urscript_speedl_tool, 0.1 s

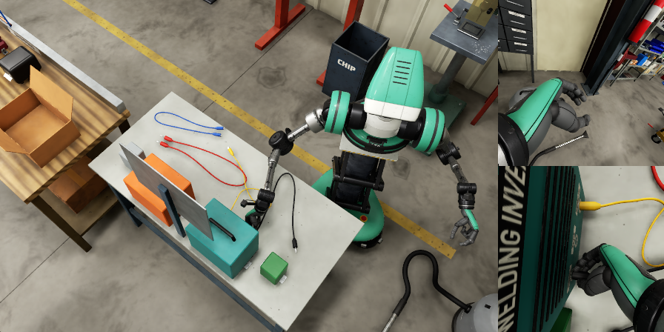R -5 1871 690, 1 60 -80, -49 70 52, 11, tips 6 34 123, 25 56 125, 2 64 127, -10 43 56, -22 42 51. L 869 1740 611, -58 57 -59, -71 0 70, 28, tips 15 -26 124, 24 -68 125, 6 -69 126, -10 -40 66, -21 -39 60. Base. Camera 1936, -1 87 49, 100 1 0

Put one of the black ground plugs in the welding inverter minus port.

speedl(in_tool([-0.027, 0.013, -0.015, 0.00, 0.00, 0.00]), a=5) # right
rq_move(255) # right
set_thumb([-0.036, -0.085, 0.074]) # right
set_index([0.013, 0.039, 0.023]) # right
set_middle([-0.007, 0.028, 0.022]) # right
set_ring([0.000, 0.000, 0.000]) # right
set_little([0.000, 0.000, 0.000]) # right
speedl(in_tool([0.000, 0.000, 0.000, 0.00, 0.00, 0.00]), a=5) # left
rq_move(181) # left
set_thumb([0.000, 0.000, 0.000]) # left
set_index([0.000, 0.000, 0.000]) # left
set_middle([0.000, 0.000, 0.000]) # left
set_ring([0.000, 0.000, 0.000]) # left
set_little([0.000, 0.000, 0.000]) # left
set_base([0.003, -0.001, 0.01])
